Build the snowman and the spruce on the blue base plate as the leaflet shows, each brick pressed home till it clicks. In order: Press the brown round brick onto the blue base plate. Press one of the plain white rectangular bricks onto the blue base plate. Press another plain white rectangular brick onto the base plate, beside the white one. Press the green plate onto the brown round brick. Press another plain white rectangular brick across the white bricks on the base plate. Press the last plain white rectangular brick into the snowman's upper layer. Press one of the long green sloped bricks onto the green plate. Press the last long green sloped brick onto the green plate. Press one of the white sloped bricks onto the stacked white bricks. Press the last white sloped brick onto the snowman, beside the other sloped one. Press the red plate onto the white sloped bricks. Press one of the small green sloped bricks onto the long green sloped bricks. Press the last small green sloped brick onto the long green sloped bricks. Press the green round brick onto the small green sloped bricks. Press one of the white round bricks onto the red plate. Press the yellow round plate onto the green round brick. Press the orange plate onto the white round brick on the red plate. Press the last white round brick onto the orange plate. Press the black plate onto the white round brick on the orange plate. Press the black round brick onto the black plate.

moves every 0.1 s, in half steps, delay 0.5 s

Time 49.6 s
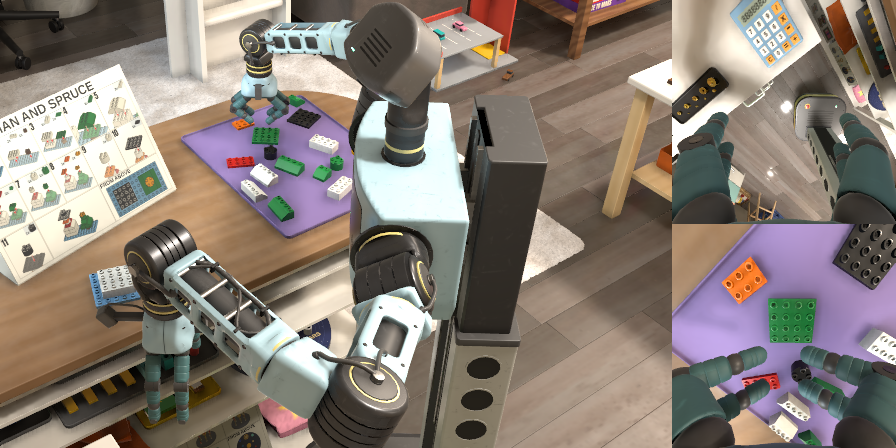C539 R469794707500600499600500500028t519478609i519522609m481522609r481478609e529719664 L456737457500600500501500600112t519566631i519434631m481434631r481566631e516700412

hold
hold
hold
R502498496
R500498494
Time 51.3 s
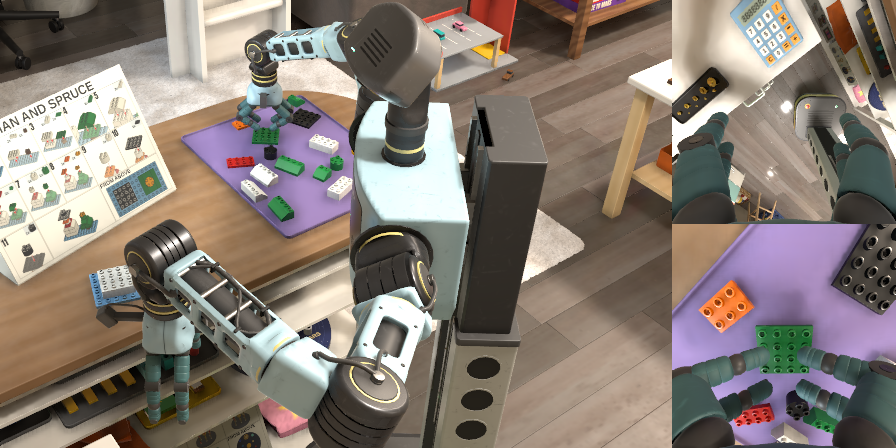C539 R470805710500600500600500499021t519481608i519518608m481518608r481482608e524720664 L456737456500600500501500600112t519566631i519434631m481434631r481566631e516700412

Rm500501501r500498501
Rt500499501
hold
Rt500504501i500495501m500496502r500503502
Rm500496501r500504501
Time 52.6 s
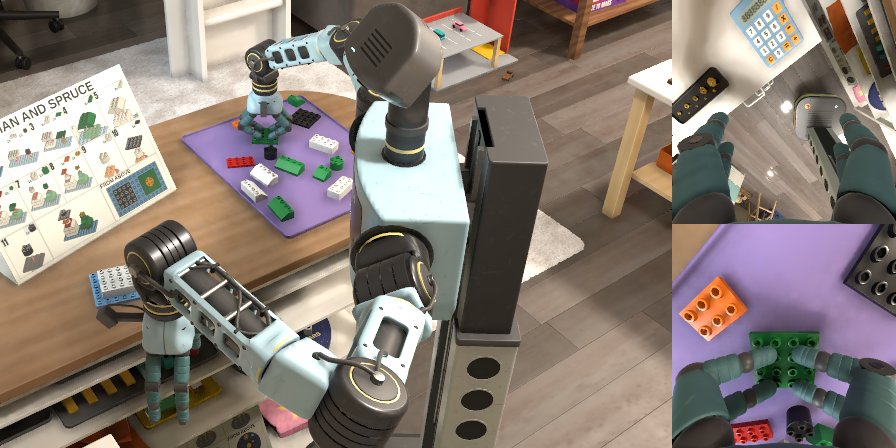C539 R470808710500600500600500499012t519487610i519515610m481517609r481485609e522720664 L456737456500600500501500600112t519566631i519434631m481434631r481566631e516700412

R503492499
R503484499
R503472499
R501448498
R499428493
R489428465500498500500
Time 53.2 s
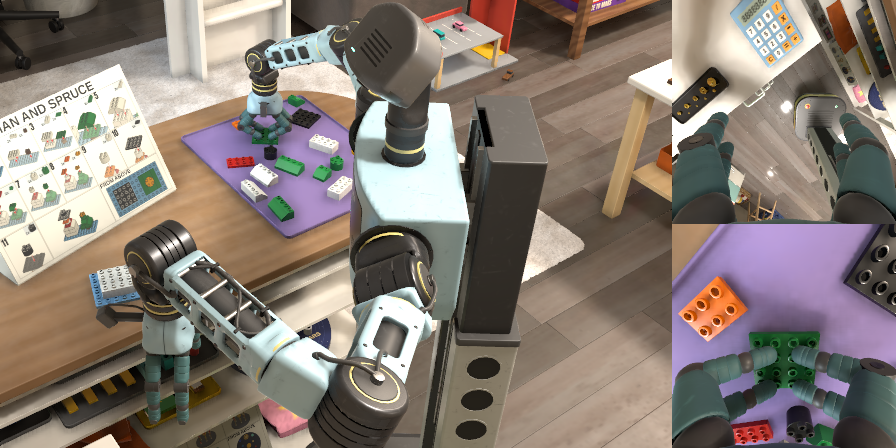C539 R470808710500600500600500499012t519486609i519515609m481516608r481485608e522720664 L456737456500600500501500600112t519566631i519434631m481434631r481566631e516700412

R480442429500494500500
R466458389500490500500
R455470358500488500500
R449480340498488499500
R446488333498486499500
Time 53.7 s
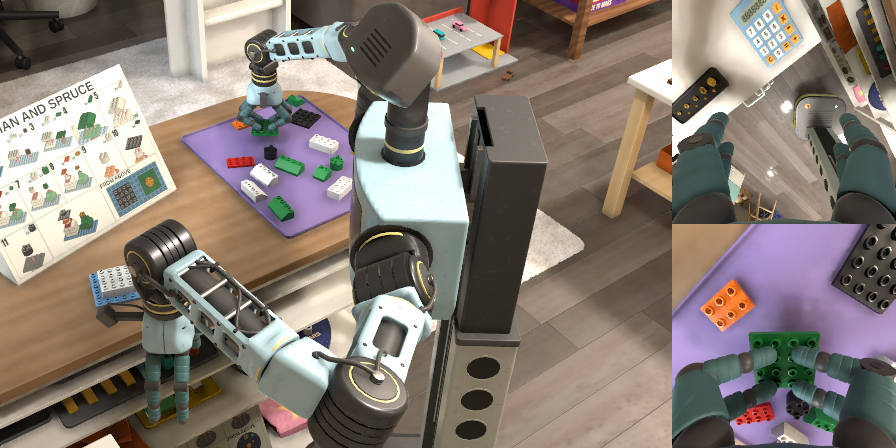C539 R470799709500600500600500499012t519486609i519514609m481516609r481485608e528719664 L456737456500600500501500600112t519566631i519434631m481434631r481566631e516700412

R446494328498486499500
R446498326498486499500
R447498324497486501500
R447498324498486499500
R447500324497486501500
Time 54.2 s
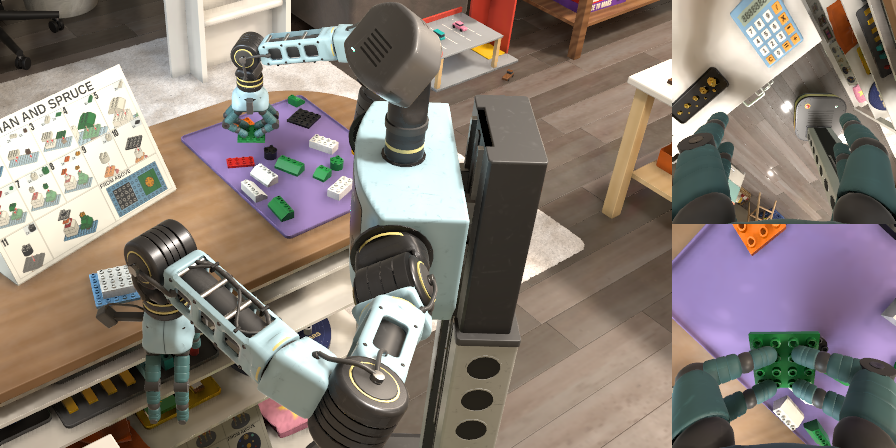C539 R460793680500600501600500507012t519486609i519514609m481516609r481485608e533719664 L456737456500600500501500600112t519566631i519434631m481434631r481566631e516700412

R446500326498486499500e402492486
R448500327498486499500e393490477
R448500327498484499500e382490466
R448500327497484501500e378490456
R448500327497486501500e375492442
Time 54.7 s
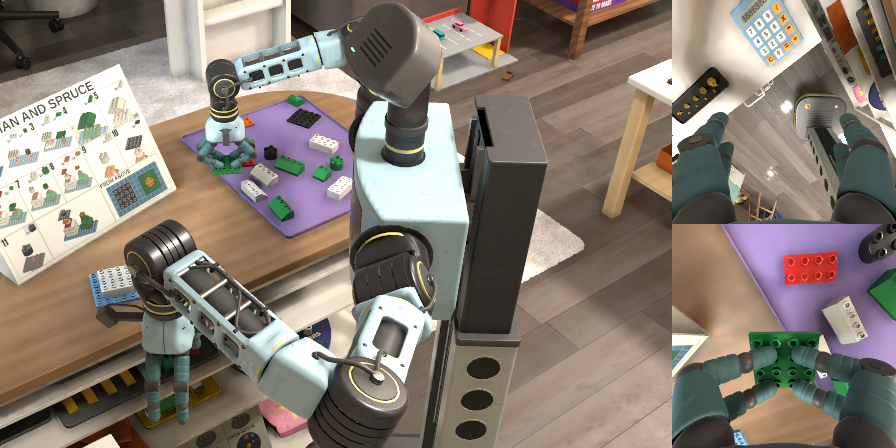C539 R450793651500600501599500516012t519486609i519514609m481516609r481485608e523718664 L456737456500600500501500600112t519566631i519434631m481434631r481566631e516700412

R448502327497486501500e372494428
R449506330497486501500
R452510344497486501500
R458514361497488501500
R467516391
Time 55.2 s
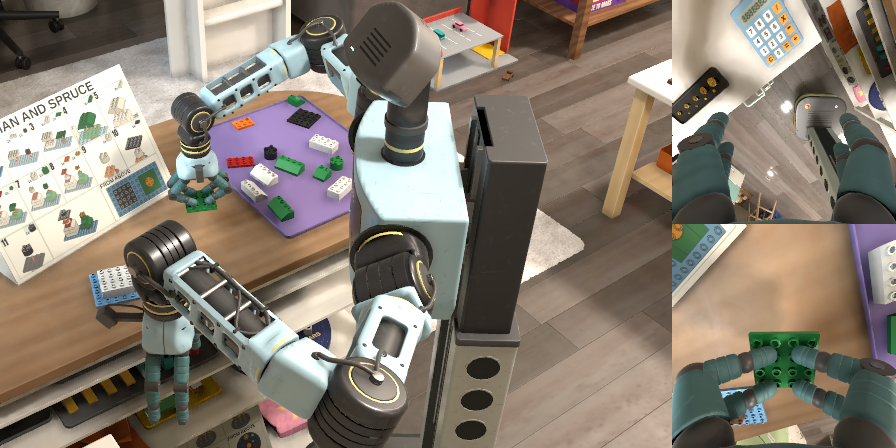C539 R438793614500600501597500526012t519486609i519514609m481516609r481485608e501716657 L456737456500600500501500600112t519566631i519434631m481434631r481566631e516700412

R479518420497494501500
R489516452
R495512476
Rt500504497i500493496m500494497r500505497
hold
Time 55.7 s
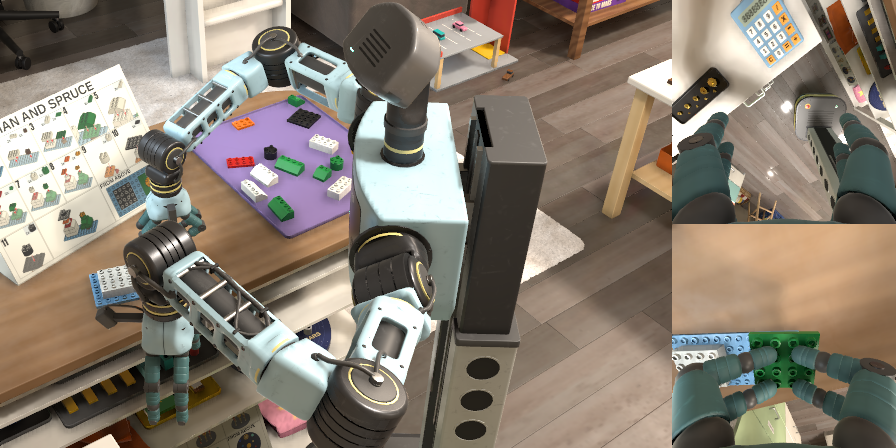C539 R430795589500600501594499533012t519486609i519514609m481516609r481485608e480717642 L456738456500600500501500600112t519566631i519434631m481434631r481566631e516700412

hold
hold
hold
hold
R503500503
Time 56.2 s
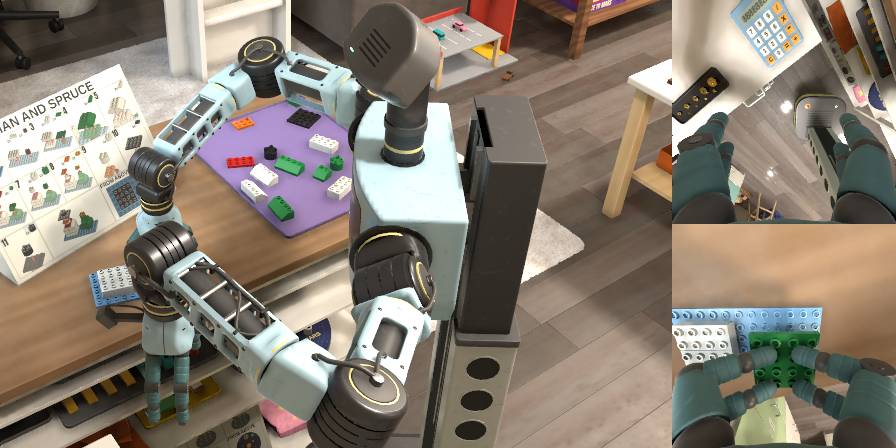C539 R428797583500600500594500535012t519486609i519514609m481516609r481485608e477719637 L456737456500600500501500600112t519566631i519434631m481434631r481566631e516700412

hold
hold
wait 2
R502510501499500497500
R502518501498500495500
R502520501
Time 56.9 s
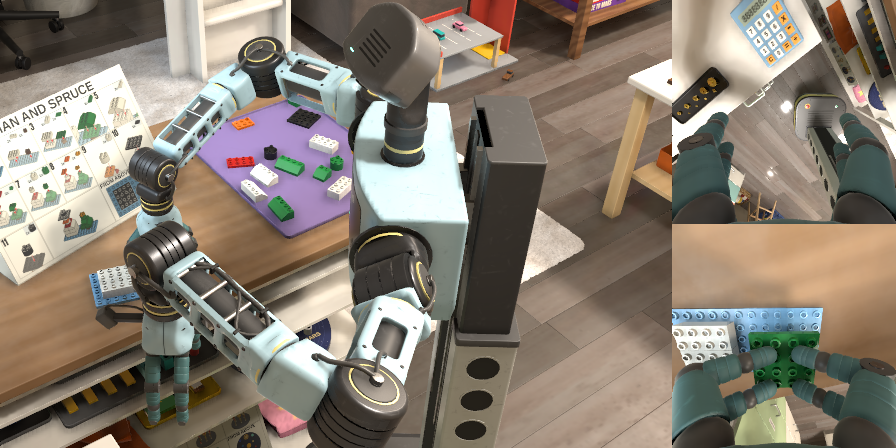C539 R428797583500600500594500535012t519486609i519514609m481516609r481485608e477719637 L456737456500600500501500600112t519566631i519434631m481434631r481566631e516700412

R502516501
R502510501
hold
hold
hold
hold
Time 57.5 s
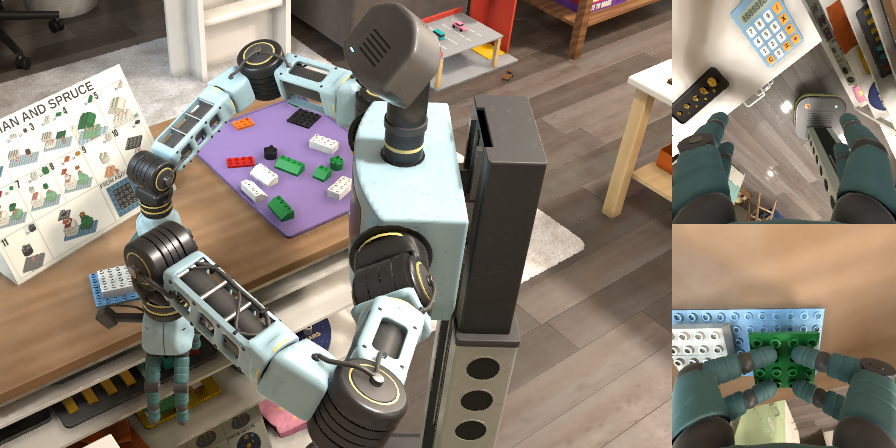C539 R428800583502600499594498535012t519486609i519514609m481516609r481485608e476720637 L456738456500600500501500600112t519566631i519434631m481434631r481566631e516700412

R502502501
R502504501
R502506501
R502508501
R502512501
R502514501
R502520501m500493495r500506497
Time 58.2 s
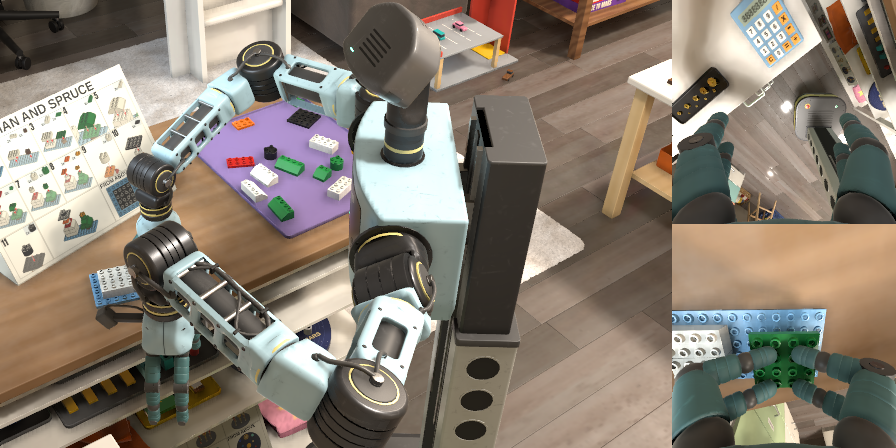C539 R428801583502600499594498535012t519486609i519514609m481516609r481485608e476721636 L456738456500600500501500600112t519566631i519434631m481434631r481566631e516700412

R502524501t500505497i500492495m500492495r500507497
R502522501i500491494m500491494r500508496
R502518501m500491495
R502512501r500508496
R502504501
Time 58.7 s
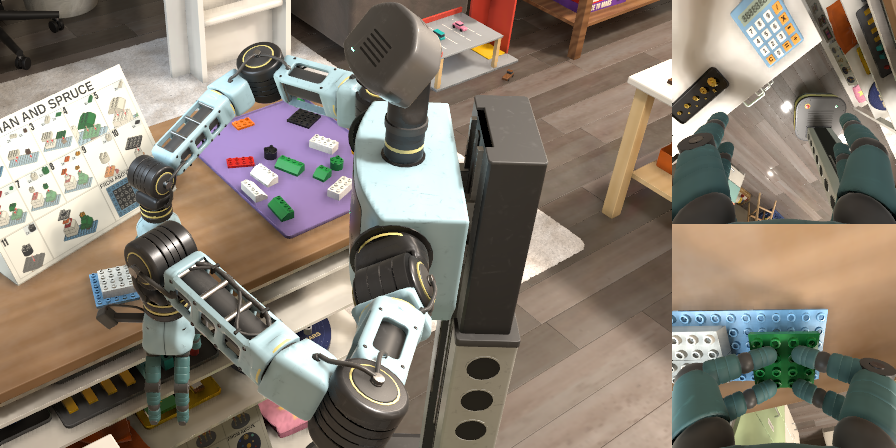C539 R428802583502600499594498535012t519486608i519514609m481516609r481485608e476721636 L456737456500600500501500600112t519566631i519434631m481434631r481566631e516700412

R502502501
hold
hold
hold
R502500501
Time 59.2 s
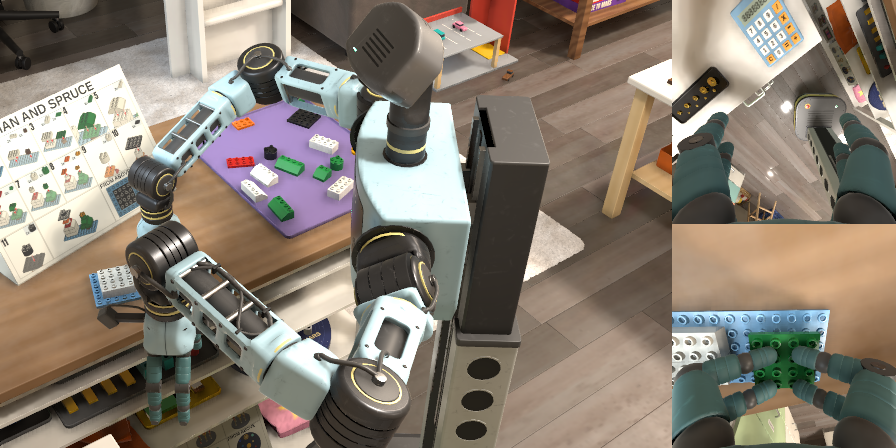C539 R428803583502600499594499535012t519487608i519515609m481516608r481485608e476722636 L456738456500600500501500600112t519566631i519434631m481434631r481566631e516700412

hold
hold
hold
R502500501
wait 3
Rt500504498i500493496m500494497r500506497
Rt500501499i500498499m500498499r500502499
Rt500499500i500501500m500501500r500499500
Rt500496500i500504500m500504500r500496500
hold
hold
Rt500498500i500503500
Rt500498500r500497501
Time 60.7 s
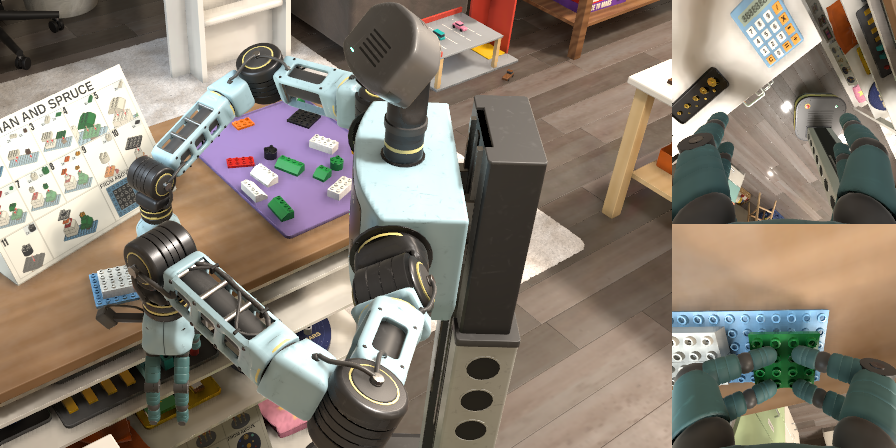C539 R428803583502600499594498535012t519486608i519515609m481516609r481485608e476721636 L456737456500600500501500600112t519566631i519434631m481434631r481566631e516700412

Ri500503501m500502501r500497501
Rt500498501m500502501
Rm500502501
hold
Rm500502501r500498501
Rr500498502
hold
R502498501
R502484501
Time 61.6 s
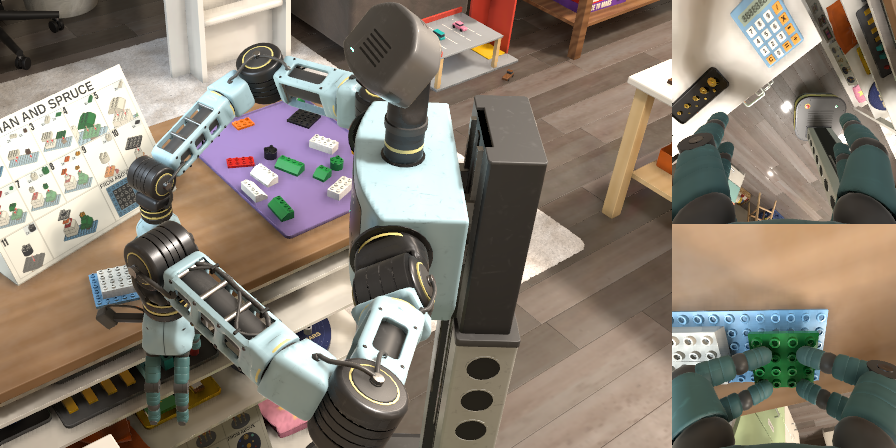C539 R428802583502600499594498535021t519482608i519519609m481520608r481481608e476721636 L456737456500600500501500600112t519566631i519434631m481434631r481566631e516700412

R502468501i500502502
R502452501i500500501m500499500r500500501
R502448501i500499500m500498500r500501500
R504462502i500499499
R502478501
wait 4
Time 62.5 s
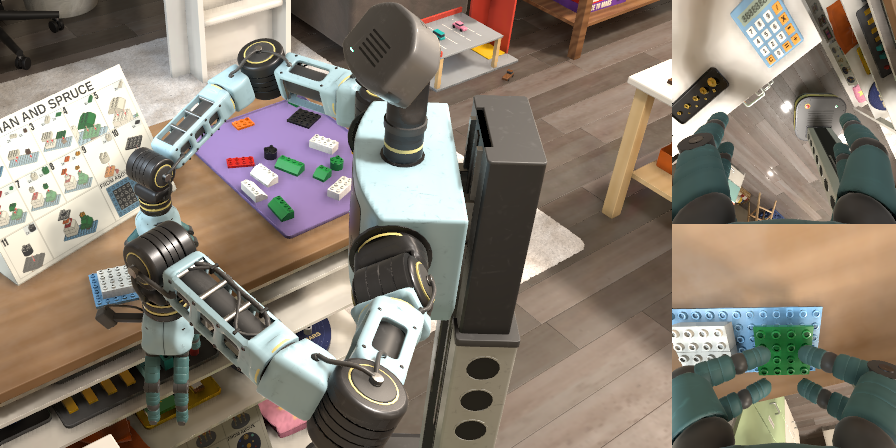C539 R428795583502600499594499535022t519481609i519519610m481519609r481480610e477718638 L456737456500600500501500600112t519566631i519434631m481434631r481566631e516700412

Rt500498504i500502504m500502504r500498503
Rt500487514i500513514m500513514r500488514
Rt500472521i500530521m500530521r500470521
Rt500462518i500541518m500541518r500459518
Rt500469509i500536509m500536509r500464509
Ri500522502m500522502
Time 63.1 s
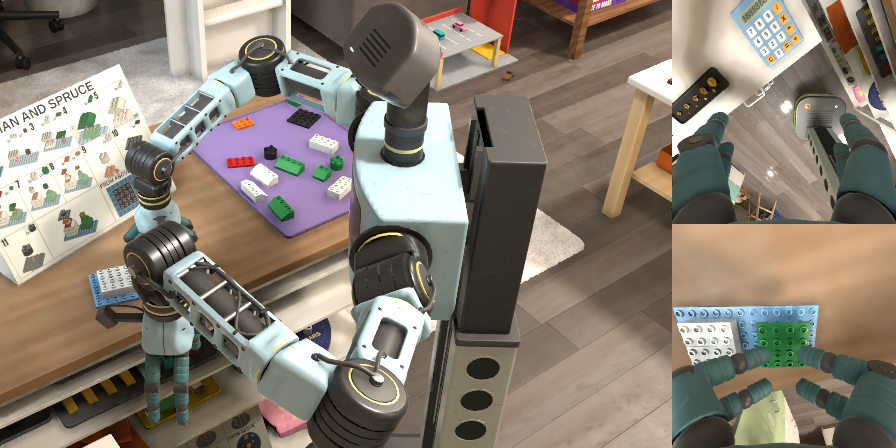C539 R428794583502600499594498535023t519480610i519520610m481519610r481480610e477718638 L456737456500600500501500600112t519566631i519434631m481434631r481566631e516700412

Rt500491499
hold
Rt500498499i500499500m500499500r500501500
R514490519500496500500t500511500i500488500m500488500r500512500
R531476545500492500500t500512500m500488500
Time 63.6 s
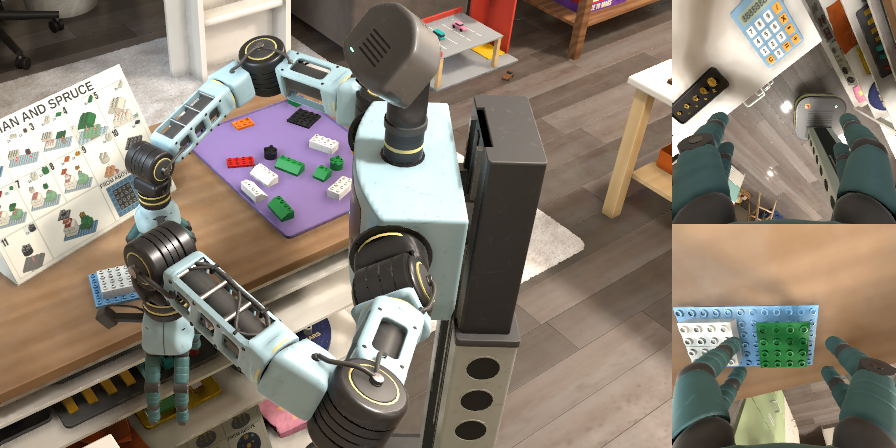C539 R428794583502600499594498535104t519440632i519561632m481560631r481439632e477718638 L456737456500600500501500600112t519566631i519434631m481434631r481566631e516700412

R553466580500486500500t500511500i500489500m500489500r500511500
R573464610500482500500t500511500i500490500m500489500r500511500
R587472629500478500500t500511500i500489500m500489500r500511500
R594482638500476500500t500511500i500489500m500489500r500511500
R597490642500476500500t500511500i500490500m500489500r500511500
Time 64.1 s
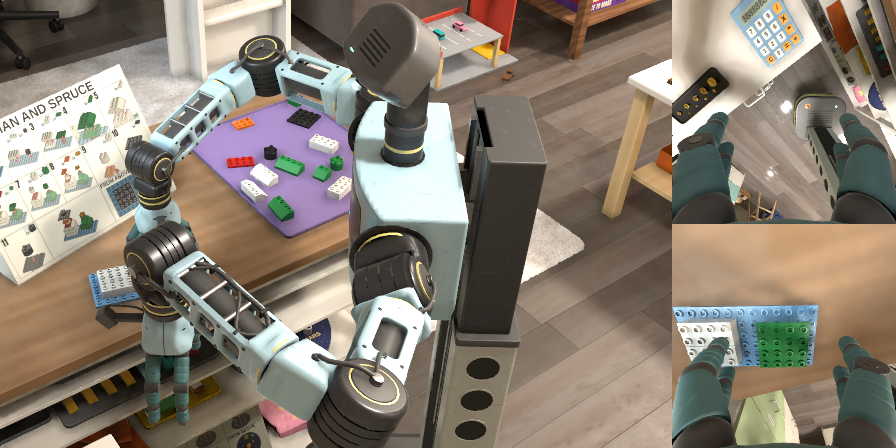C539 R429794584502600499593498536103t519440632i519560632m481560632r481440632e479717640 L456738456500600500501500600112t519566631i519434631m481434631r481566631e516700412

R598496644503474499500t500511500i500490500m500489500r500511500
R598498644503474499500t500510500i500489500m500489500r500511500
R600500645503474499500t500505500i500491500m500495500r500504500
R601500643501474498500t500503500i500495500m500495500r500505500
R601500643501474498500t500502499i500498499e657514502
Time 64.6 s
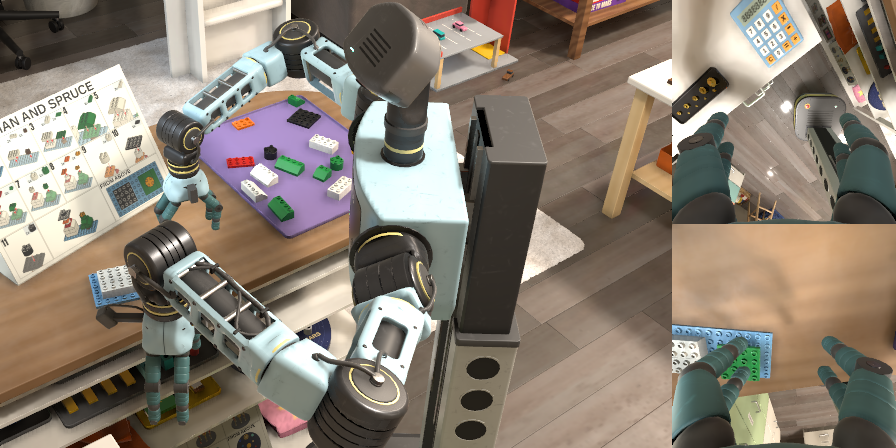C539 R445788608501600499587500549068t519459631i519543632m481542631r481457631e501716657 L456737456500600500501500600112t519566631i519434631m481434631r481566631e516700412

R601500643503474499500t500507498i500492498m500491498r500510498e645518489
R600500645503476499500t500501500i500498500m500499500r500502500e637518479
R600502645503476499500t500499500e624514471
R600500645500474500500t500497501e609506467
R600500645500474500500m500501500e594506465
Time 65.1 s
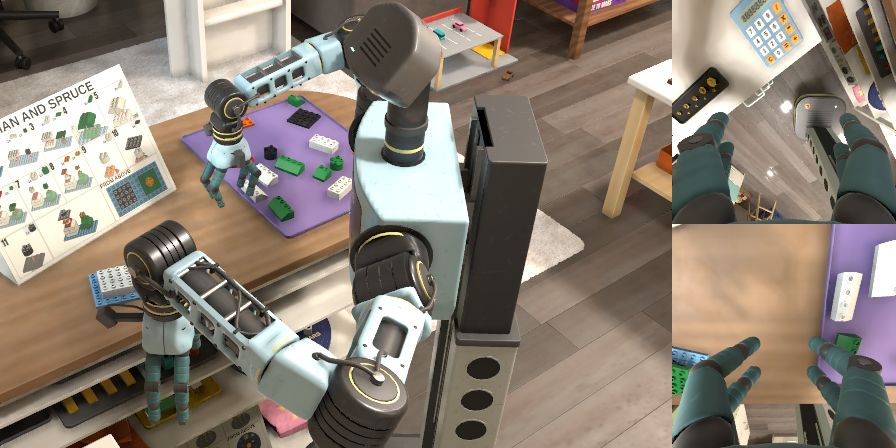C539 R463788636501600499578500563048t519469631i519533632m481533632r481467631e533718664 L456737456500600500501500600112t519566631i519434631m481434631r481566631e516700412

R600500645502474501500i500501500e574504468
R601506643503474499500e559500472
R601514643503476499500e544502477
R594522634503476499500e525502487
R584530621502480501500e517504490
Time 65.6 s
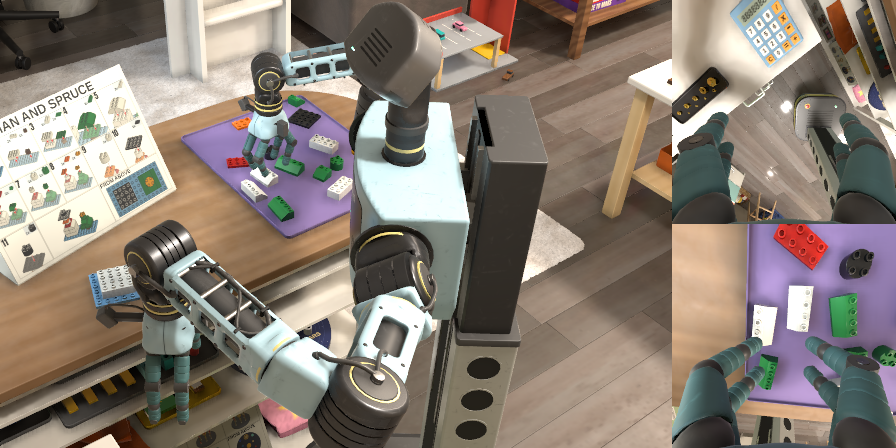C539 R482788664500600499566501575045t519469631i519531631m481531631r481469631e557721659 L456737456500600500501500600112t519566631i519434631m481434631r481566631e516700412

R569536595502484501500e506506496
R551536571502488501500
R534530544503492499500
R518520525
R509512510
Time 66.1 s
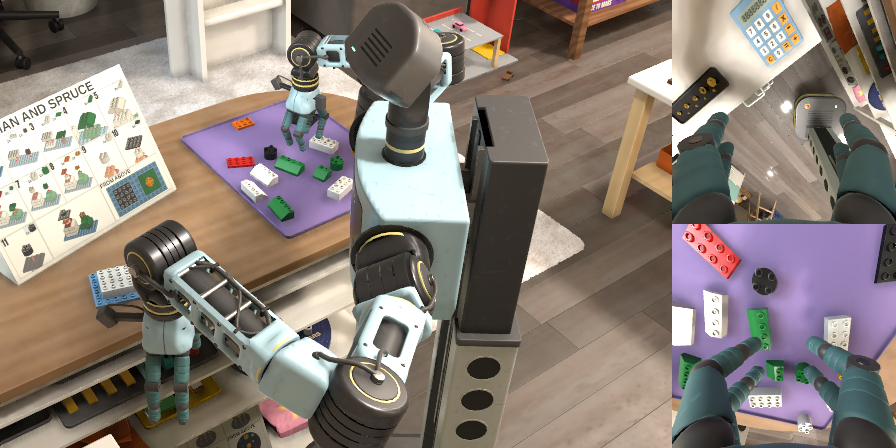C539 R499791691500600499553501585046t519469631i519531631m481531631r481469631e565722655 L456737456500600500501500600112t519566631i519434631m481434631r481566631e516700412

hold
hold
hold
hold
hold
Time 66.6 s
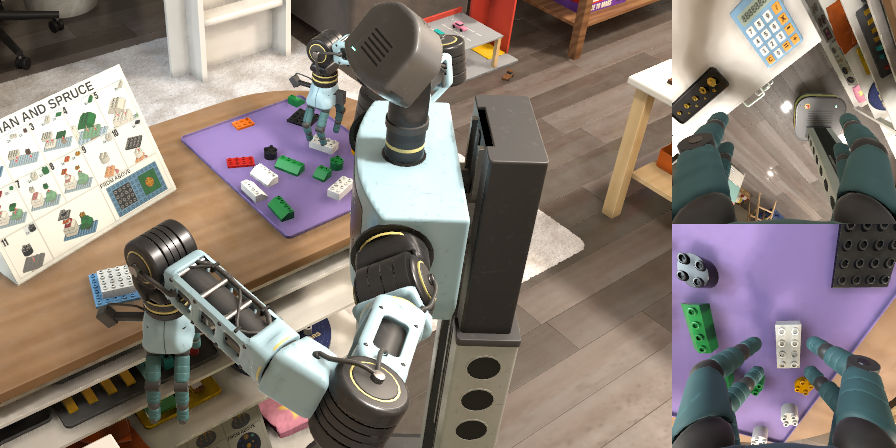C539 R506796700500600499548500588046t519469631i519531631m481531631r481469631e565722655 L456737456500600500501500600112t519566631i519434631m481434631r481566631e516700412

hold
R502498496
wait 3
R500502500t500501500i500498500m500499500r500502500
R502516501t500503499i500495499m500495499r500505499
R502530501t500511497i500484496m500484496r500516496
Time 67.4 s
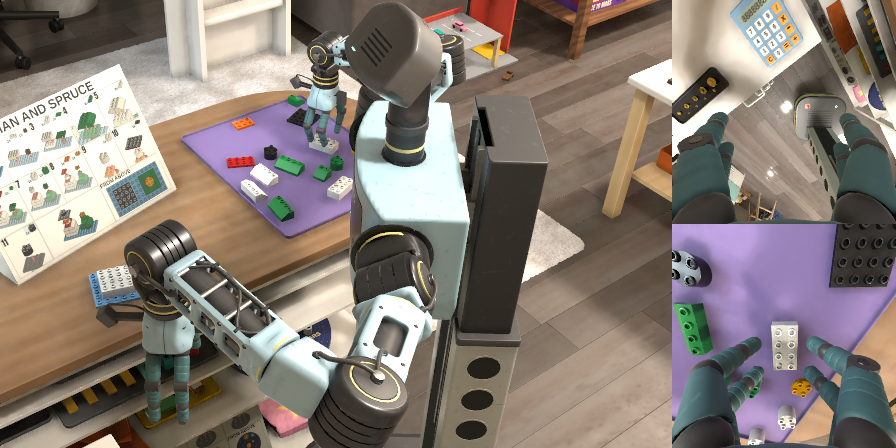C539 R506797700500600500548500588046t519469631i519531631m481531631r481469631e565722655 L456737456500600500501500600112t519566631i519434631m481434631r481566631e516700412

R503536499t500505499i500493498m500493499r500508498
R503530499t500499501i500502501m500502501r500498501
R503520499i500507502
Ri500507502m500507502
Ri500503500m500503500
Ri500501500m500501500
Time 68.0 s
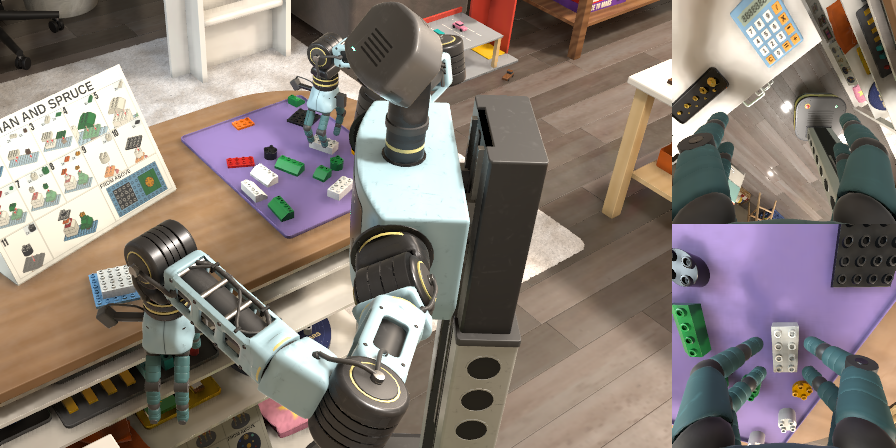C539 R506800700500600500548500588028t519477629i519521629m481521629r481479629e564723656 L456737456500600500501500600112t519566631i519434631m481434631r481566631e516700412

hold
hold
Rt500512500i500488500m500488500r500513500
hold
Rt500511500i500488500m500488500r500508500
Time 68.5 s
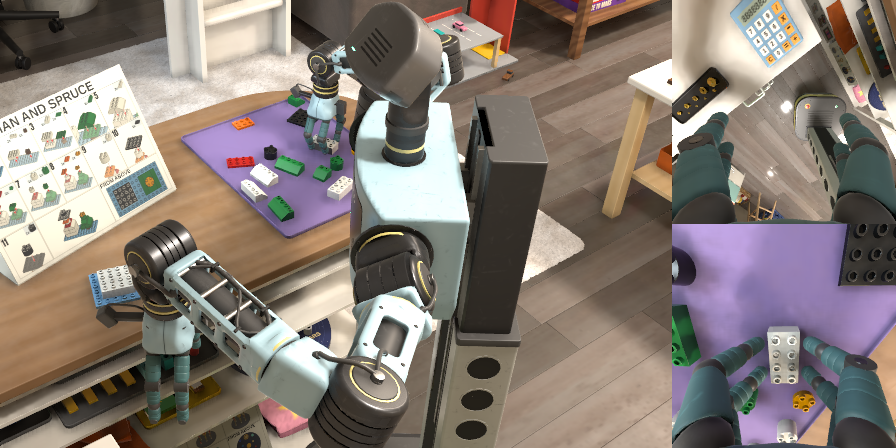C539 R506803700500600500548500588040t519472631i519528631m481528631r481473631e563723656 L456737456500600500501500600112t519566631i519434631m481434631r481566631e516700412

Rt500505498i500492498m500492498r500509497
Rt500517492i500474488m500474488r500527487
Rt500527485i500460476m500460476r500540475
R500484500t500529484i500457472m500457472r500543471
R501456498r500542472e511500494
R491436485500502500500t500528486m500457472
R471430464500506500500
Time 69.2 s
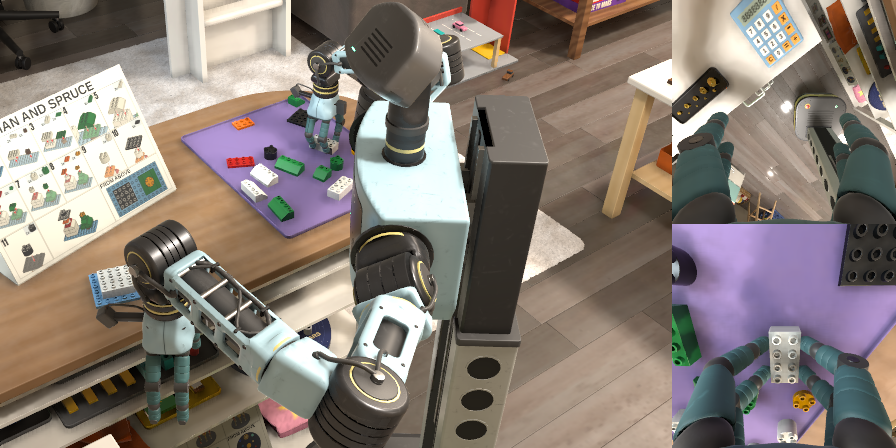C539 R506803700500600500548500588026t519480631i519522632m481522632r481480632e563723656 L456737456500600500501500600112t519566631i519434631m481434631r481566631e516700412

R449438436500510500500
R425448409500514500500
R410462387500518500500e478496512
R400474374500520500500e462502519
R396486370499520502500e446500525
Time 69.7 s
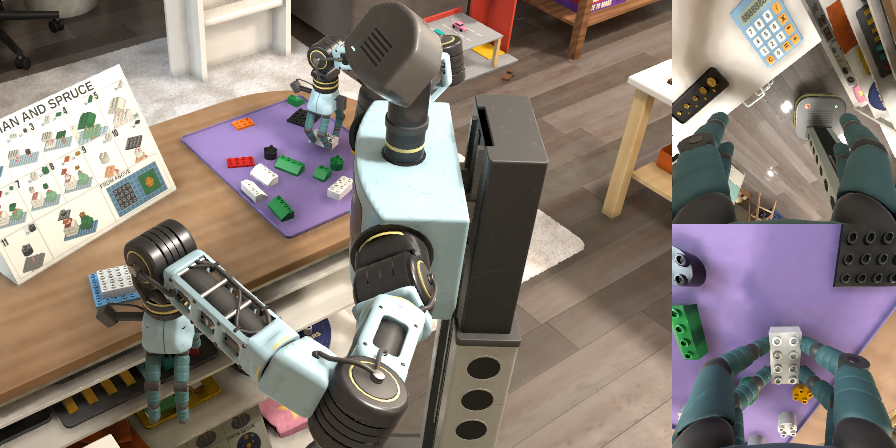C539 R505795699500600500549500587024t519481630i519522631m481521632r481481631e565722655 L456737456500600500501500600112t519566631i519434631m481434631r481566631e516700412

R395492368497520501500e434500529
R395496368497520501500e415494532
R395498366497522501500e401496530
R395498366497522501500
R395498366499522502500
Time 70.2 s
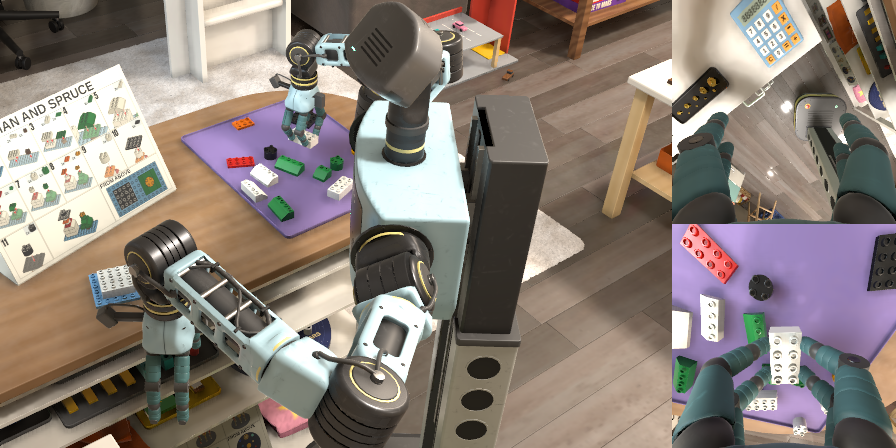C539 R490788681500600501557499582024t519481630i519522631m481521632r481481631e560721658 L456737456500600500501500600112t519566631i519434631m481434631r481566631e516700412

R395498368499520502500
R395500368499520502500
R395500368499520502500
R395500366497522501500
R395500366497522501500e344484464
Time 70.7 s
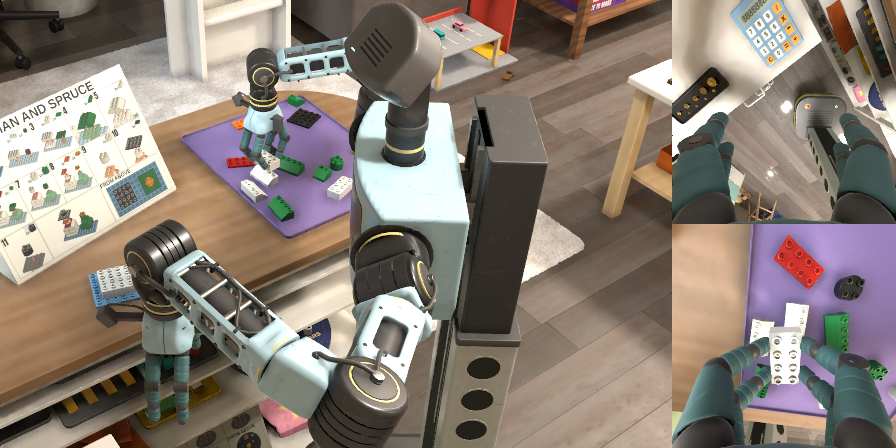C539 R469788656500600500568499573024t519481630i519522631m481521632r481481631e541720664 L456737456500600500501500600112t519566631i519434631m481434631r481566631e516700412

R395498366499522502500e347486446
R395498366499522502500t500527487m500457471e351482432
R395498366499520502500e358490420
R393498367499520502500
R393500367499520502500
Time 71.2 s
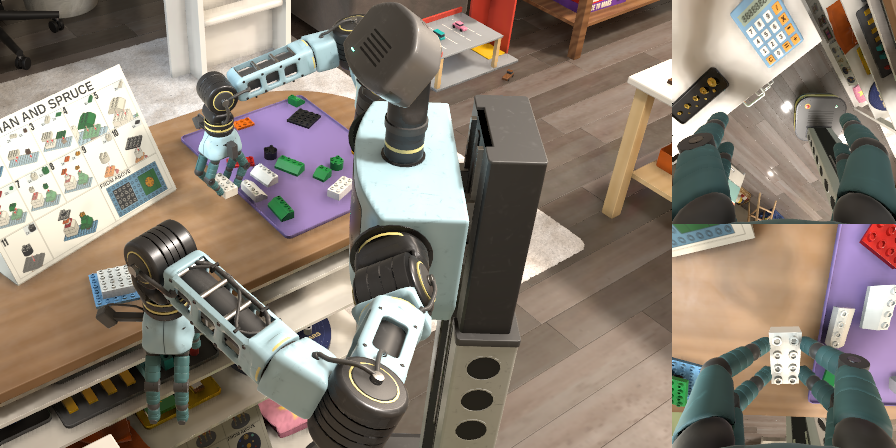C539 R446788628501600500579499562024t519481630i519522631m481521632r481481631e513717662 L456737456500600500501500600112t519566631i519434631m481434631r481566631e516700412

R393500367498522504500
R395504366498522504500
R401508373498520504500
R409512385498518504500
R425514404498516504500
